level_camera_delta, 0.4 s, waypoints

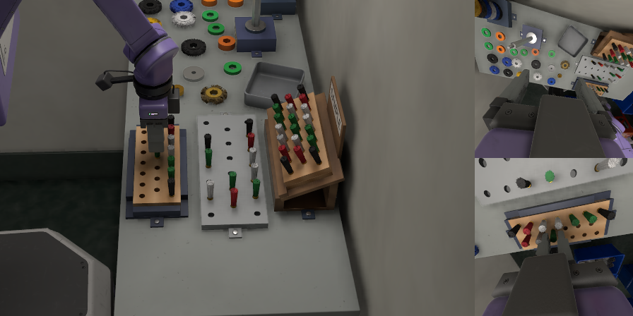R -122 1010 1093, 0 100 -1, 6 -1 -100, 18. L 59 744 1407, 0 100 0, 12 0 -99, 94. Base. Camera 1082, 2 69 72, 100 -3 0

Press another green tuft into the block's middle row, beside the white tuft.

R500494486500500500500 L499499500 B500500500
